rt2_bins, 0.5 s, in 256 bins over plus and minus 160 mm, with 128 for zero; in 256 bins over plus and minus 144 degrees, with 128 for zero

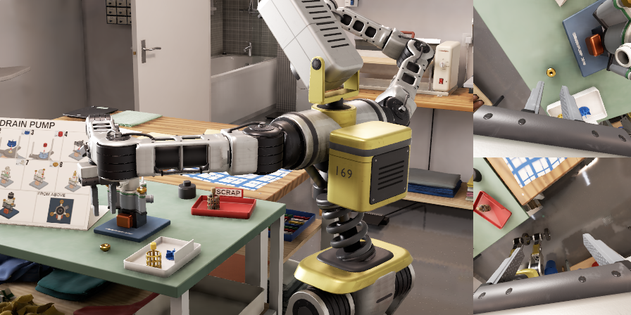R 370 -350 360, 0 0 -100, 0 -100 0, 110. L 447 368 110, 0 0 -100, -32 -95 0, 31. Base. Camera -962 1222 704, 71 -65 -27, -68 -74 0

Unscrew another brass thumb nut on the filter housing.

0 128 128 128 128 128 128 0 131 104 177 128 128 79 184 128 128 128
